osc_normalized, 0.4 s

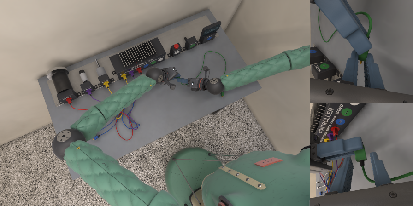R 637 -84 86, 68 51 -53, -1 -71 -70, 31. L 671 -75 83, -2 -71 -70, 1 70 -71, 12. Base. Camera 320 257 1141, 24 -13 -96, -45 -89 1

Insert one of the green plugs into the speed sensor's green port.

[0.037, 0.017, -0.011, 0.000, 0.000, 0.000, 0.44, 0.000, 0.000, 0.000, 0.000, 0.000, 0.000, 1.00, 0.000, 0.000, 0.000]
